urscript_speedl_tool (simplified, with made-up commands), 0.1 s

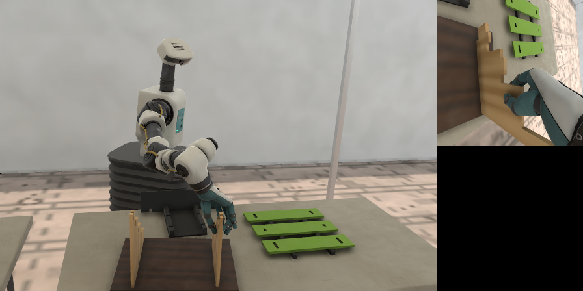R 17 579 1089, 10 91 -40, 66 23 71, 12, tips 22 54 119, 20 76 126, 4 85 126, -12 48 111, -28 86 110. Base. Camera 746, 1 28 96, 100 -5 0

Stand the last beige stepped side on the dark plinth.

speedl(in_tool([0.010, 0.011, 0.013, 0.09, -0.05, -0.02]), a=5)
rq_move(255)
set_thumb([0.000, 0.000, 0.000])
set_index([0.000, 0.000, 0.000])
set_middle([0.000, 0.000, 0.000])
set_ring([0.000, 0.000, 0.000])
set_little([0.000, 0.000, 0.000])
set_base([0.000, 0.000, 0.00])
